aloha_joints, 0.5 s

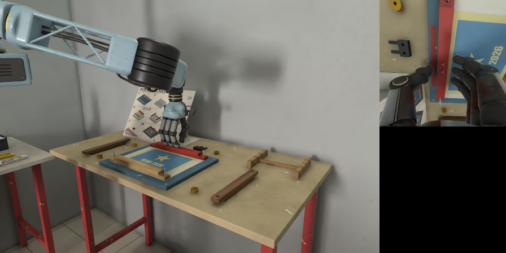R joints 41 106 80 101 73 -84 40, 699 98 74, -1 0 -100, -93 -37 1, 42, tips 0 -34 176, 30 31 178, 0 32 178, -30 32 178. Torso joints 776. Camera 169 -948 433, 48 84 -25, 86 -50 -2
[0.720, 1.844, 1.402, 1.756, 1.276, -1.465, 0.695, 0.27, 0.000, -0.034, 0.176, 0.030, 0.031, 0.178, 0.000, 0.032, 0.178, -0.030, 0.032, 0.178, 0.776]

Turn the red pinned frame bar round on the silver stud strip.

[0.706, 1.808, 1.350, 1.745, 1.300, -1.405, 0.716, 0.27, 0.000, -0.034, 0.176, 0.030, 0.031, 0.178, 0.000, 0.032, 0.178, -0.030, 0.032, 0.178, 0.777]
